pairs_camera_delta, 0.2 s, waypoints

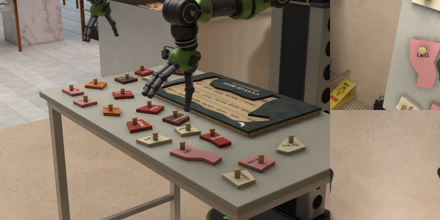R -271 -318 2328, 2 94 34, -79 22 -57, 126, tips 0 -75 146, 12 74 147, -12 74 147. L 10 -28 1452, -36 93 2, 70 25 67, 126, tips 0 75 145, 12 -74 147, -12 -74 147. Base. Camera 1475, -2 -94 -34

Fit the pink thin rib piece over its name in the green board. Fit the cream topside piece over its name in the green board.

R: position x=-1 y=+0 z=+0 | L: position x=-1 y=+0 z=+1 rotation rx=+0.0 ry=+0.1 rz=-0.1 | base forward=+41 left=+25 turn_left=-1.3
